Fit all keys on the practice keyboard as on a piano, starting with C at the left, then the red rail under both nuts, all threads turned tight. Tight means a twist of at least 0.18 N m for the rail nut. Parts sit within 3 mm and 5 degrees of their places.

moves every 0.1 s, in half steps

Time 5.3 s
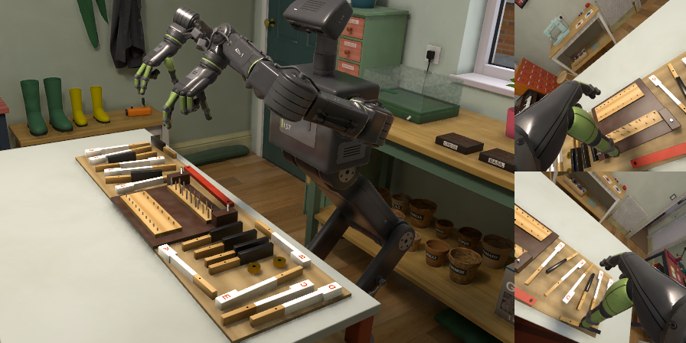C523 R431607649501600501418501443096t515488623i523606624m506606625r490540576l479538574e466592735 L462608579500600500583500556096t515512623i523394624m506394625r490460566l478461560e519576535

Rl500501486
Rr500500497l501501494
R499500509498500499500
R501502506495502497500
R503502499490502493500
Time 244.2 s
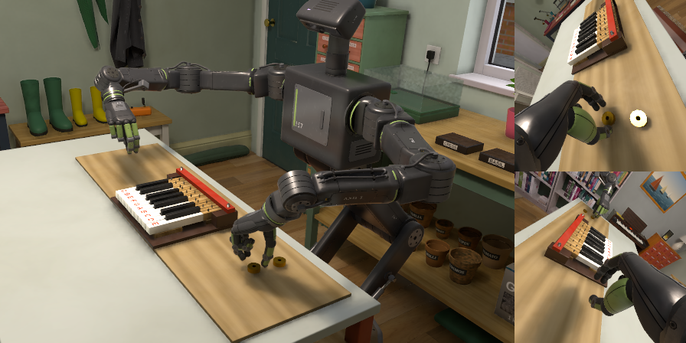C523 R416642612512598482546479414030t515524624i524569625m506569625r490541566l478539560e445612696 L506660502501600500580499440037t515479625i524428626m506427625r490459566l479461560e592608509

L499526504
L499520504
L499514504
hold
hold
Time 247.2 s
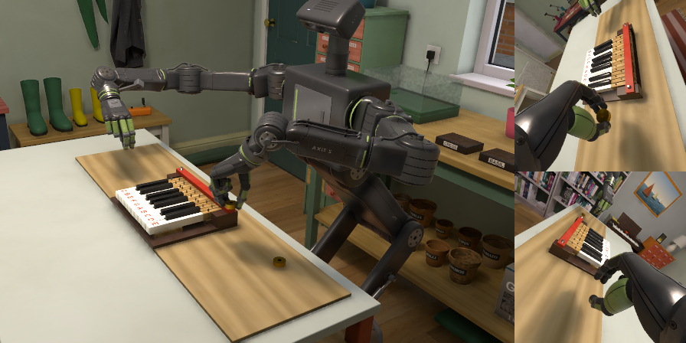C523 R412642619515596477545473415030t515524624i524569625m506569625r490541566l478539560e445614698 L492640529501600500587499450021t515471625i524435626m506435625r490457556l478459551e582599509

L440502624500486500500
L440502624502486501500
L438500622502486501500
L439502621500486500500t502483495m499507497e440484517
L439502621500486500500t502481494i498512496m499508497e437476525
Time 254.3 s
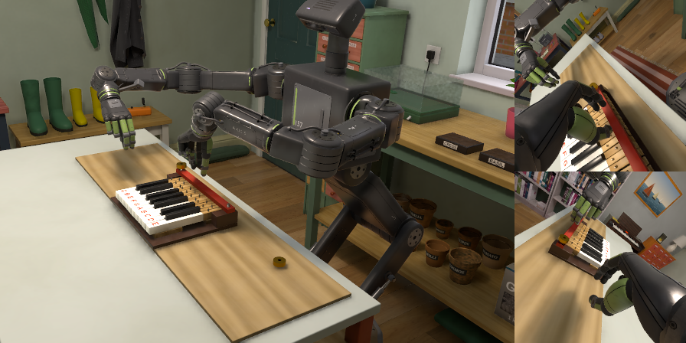C523 R412642618515596477545473415030t515524624i524569625m506569625r490541566l478539560e445613698 L469642583500600500544500410036t515479625i524428626m506428625r490459566l479461560e536604525

L571502400499480497500e636512421
L571504400499480497500e640514433
L572500399500482500500e644512446
L572500399500482500500e644510460
L572502399499482497500e641510471
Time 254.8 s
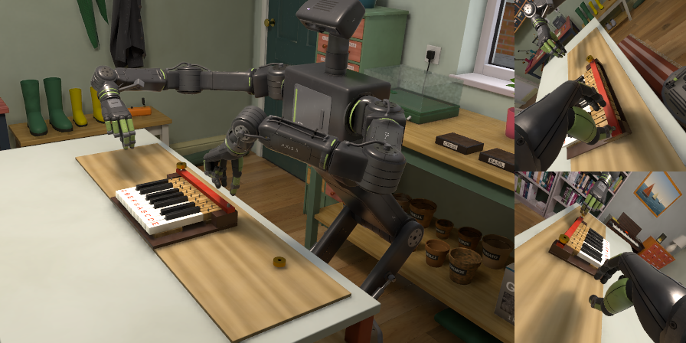C523 R412642619515596477545473415030t515524624i524569625m506569625r490541566l478539560e445613698 L490642552499600500561501421036t515479625i524428626m506428625r490459566l479461560e566605511

L572502399499482497500e638510483
L570502398498482499500e634508492
L570500398498482499500
L572502399498480499500
L570508400499480497500
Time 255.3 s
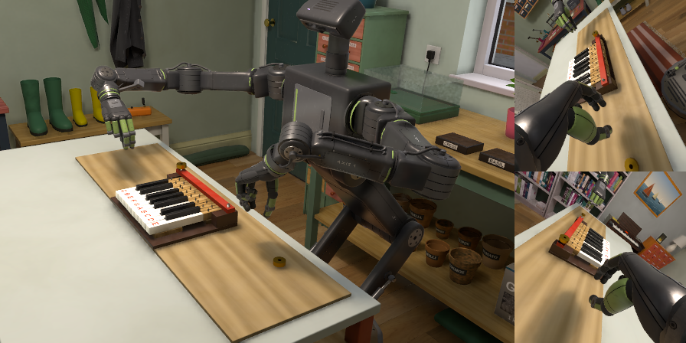C523 R412642619515596477545473415030t515524624i524569625m506569625r490541566l478539560e445613698 L510643524500600500574500433036t515479625i524428626m506428625r490459566l479461560e593606510

L566522407501484498500
L552550427500488500500
L537570450498490499500
L517566475
L505546493
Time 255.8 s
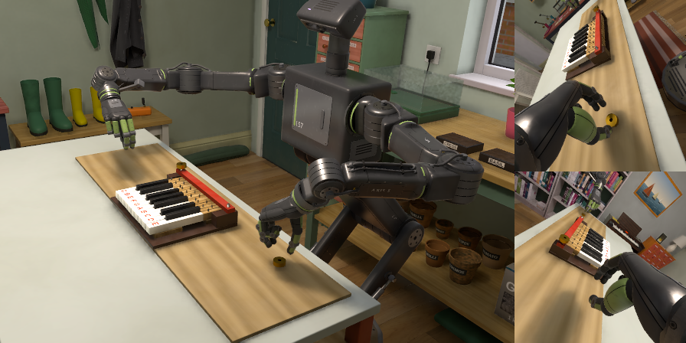C523 R412642619515596477545473415030t515524624i524569625m506569625r490541566l478539560e445613698 L520656508500600500580500440036t515479625i524428626m506428625r490459566l479461560e607609512

L499524502
hold
hold
L498510506
L498520506
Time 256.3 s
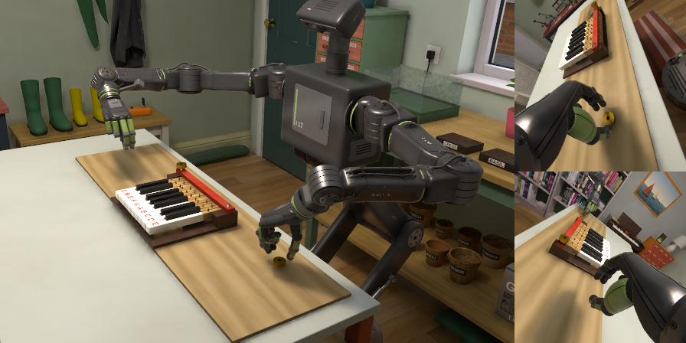C523 R412642619515596477545473415030t515524624i524569625m506569625r490541566l478539560e445613698 L521659508500600500580500440036t515479625i524428626m506428625r490459566l479461560e607610513

L498526506
L497526505
L498520503
L499514504
L499508504
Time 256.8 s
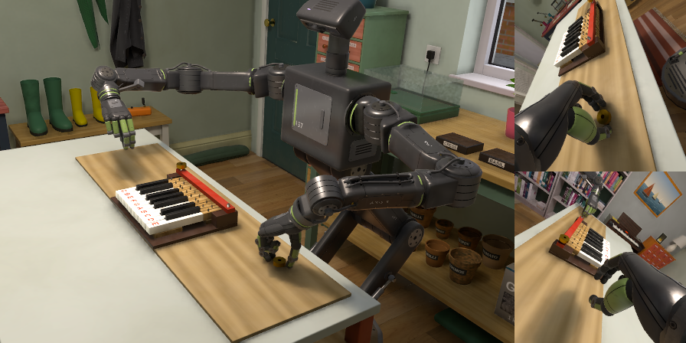C523 R412642619515596477545473415030t515524624i524569625m506569625r490541566l478539560e445613698 L520664508500600500580500440036t515479625i524428626m506428625r490459566l479461560e607611513

hold
hold
Lt500494500i500507500m500505500
hold
Lt500494500i500507500m500505500
Lt500495500i500507500m500505500
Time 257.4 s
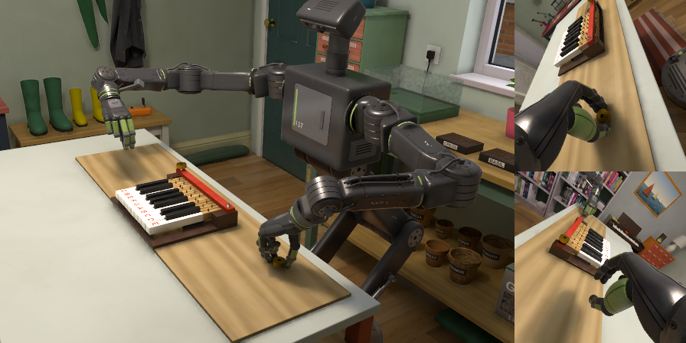C523 R412642619515596477545473415030t515524624i524569625m506569625r490541566l478539560e445613698 L520664508500600500580500440025t515474625i524435626m506433625r490459566l479461560e607611513

Lt500500499i500502499m500505500
Lm500505500
Lt501493498i499505498m500501499r500500499
Lt501486497i499508498m500502498r500500497l500499498
Lt501484497i499509499m500503498l501500497
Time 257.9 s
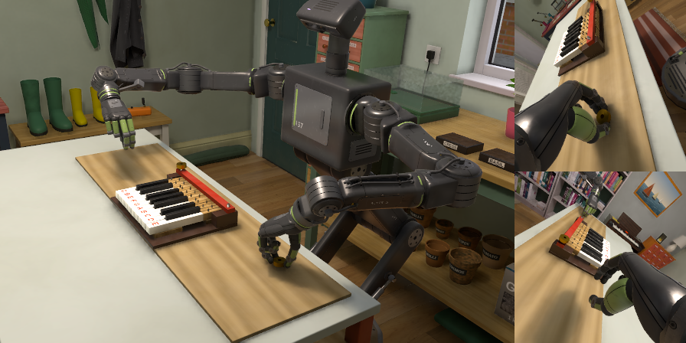C523 R412642619515596477545473415030t515524624i524569625m506569625r490541566l478539560e445613698 L520664508500600500580500440022t515473624i524437625m506436625r490459565l479461559e607611513

Lm500505498r500500497l501500497
Li498509498r500500497l501499497
Lt502487497r500500497l501500497
Lr500500497l500500498
Lr500500497l500500498
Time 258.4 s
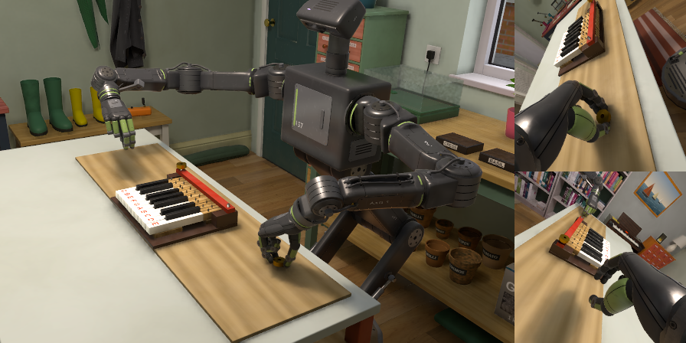C523 R412642619515596477545473415030t515524624i524569625m506569625r490541566l478539560e445613698 L520664508500600500580500440021t514472624i524437626m506436625r491460560l479461554e607611513

hold
Li498509497r500499497l500499498
hold
L498502506
L500502507r499499499l500499499
hold
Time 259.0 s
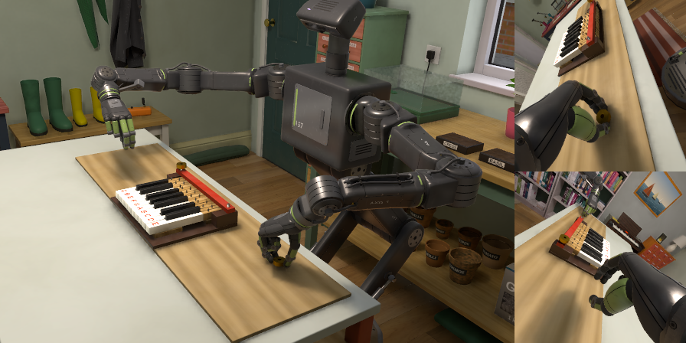C523 R412642619515596477545473415030t515524624i524569625m506569625r490541566l478539560e445613698 L520664509500600500580500440021t514473624i524437626m506436625r490458557l478459552e607611513

hold
hold
R519502494502496504500 L499476504
R546502486505490506500t500497500i500503500m500503500 L497444505500496500500
R576502477510484510500e502482508 L491410513500480500500e522476503
R598502470513480513500 L484396523500464500500t503485496i499510497r500499499l500499499
